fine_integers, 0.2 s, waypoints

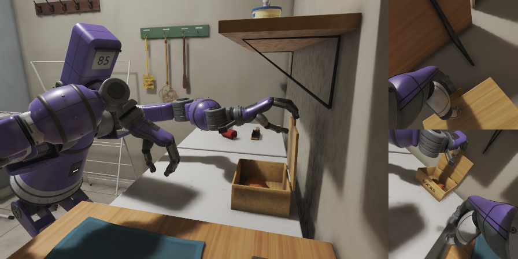R 529 -122 163, 0 0 -100, 93 36 0, 25, tips 15 27 124, 21 67 125, 4 67 125, -13 67 122. L 821 130 256, 87 14 -46, -46 -7 -89, 37, tips 15 -22 124, 21 -73 125, 4 -73 125, -13 -73 122. Base. Camera 867 -631 435, -41 87 -27, 91 42 -1
52942,-12238,16268,-17809,-25872,-20,2539,1494,2658,12423,2080,6681,12547,441,6714,12532,-1265,6731,12176,82065,13002,25578,-16478,14133,-8520,3658,1461,-2186,12440,2081,-7339,12508,415,-7349,12538,-1273,-7268,12158,0,0,0

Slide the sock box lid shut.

52997,-12258,16247,-17811,-25871,-9,2532,1490,2666,12424,2077,6714,12560,445,6739,12525,-1262,6812,12171,81542,12962,26150,-16647,14242,-8448,3285,1474,-2179,12469,2181,-6939,12508,415,-6978,12454,-1272,-7219,12152,2,-1,0
